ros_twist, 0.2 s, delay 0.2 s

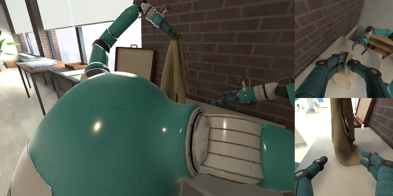R 513 -90 286, -1 89 -45, 100 1 0, 79, tips 0 -49 146, 12 48 146, -12 48 146. L 508 168 566, 42 -66 -62, -84 -54 0, 0, tips 0 13 145, 12 -1 147, -12 -2 146. Base. Camera -164 -278 552, 67 64 -38, 69 -72 0

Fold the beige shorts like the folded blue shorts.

right_twist: {linear: {x: 0.000, y: 0.000, z: 0.000}, angular: {x: 0.00, y: 0.00, z: 0.00}}
right_gripper: {position: 0.080}
right_thumb: {thumb_x: 0.000, thumb_y: 0.000, thumb_z: 0.000}
right_index: {index_x: 0.000, index_y: 0.000, index_z: 0.000}
right_middle: {middle_x: 0.000, middle_y: 0.000, middle_z: 0.000}
left_twist: {linear: {x: 0.000, y: 0.000, z: 0.000}, angular: {x: 0.00, y: 0.00, z: 0.00}}
left_gripper: {position: 0.000}
left_thumb: {thumb_x: 0.000, thumb_y: 0.000, thumb_z: 0.000}
left_index: {index_x: 0.000, index_y: 0.000, index_z: 0.000}
left_middle: {middle_x: 0.000, middle_y: 0.000, middle_z: 0.000}
cmd_vel: {linear: {x: 0.000, y: 0.000}, angular: {z: 0.00}}
